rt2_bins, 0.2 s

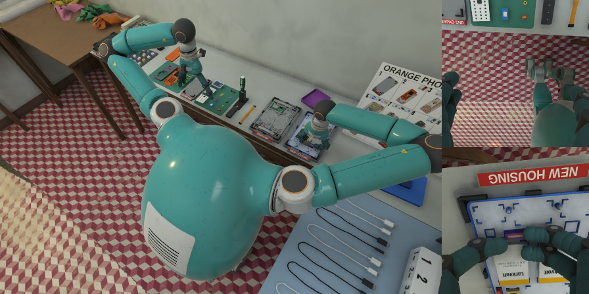R 427 -183 6, 12 0 -99, 2 100 0, 14, tips 0 -17 129, 12 16 130, -12 13 130. L 277 279 200, 0 0 -100, 0 -100 0, 126, tips 0 75 145, 12 -74 147, -12 -74 147. Base. Camera -213 -258 827, 42 38 -82, 59 -80 -6

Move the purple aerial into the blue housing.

0 128 128 128 128 128 128 222 128 126 128 128 131 128 128 129 128 128 128 128 128 128 128 0 128 128 128 128 128 128 128 128 128 128 128 128
